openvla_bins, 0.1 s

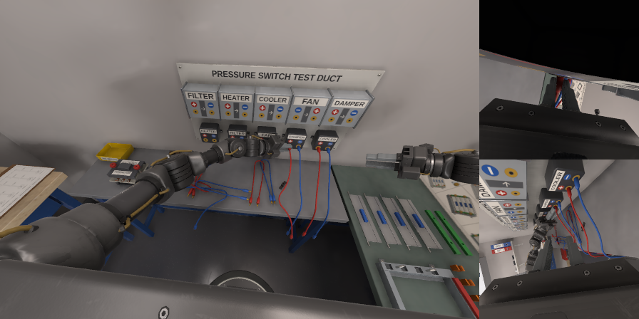R 452 3 552, -75 -9 65, 47 62 63, 28. L 227 -56 754, 89 -3 46, 35 -60 -72, 12. Base. Head 6 49. Camera 1533, 0 -66 -75

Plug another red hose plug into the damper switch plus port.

128 128 128 128 128 128 64 128 132 125 128 128 128 0 128 128 128 128 128
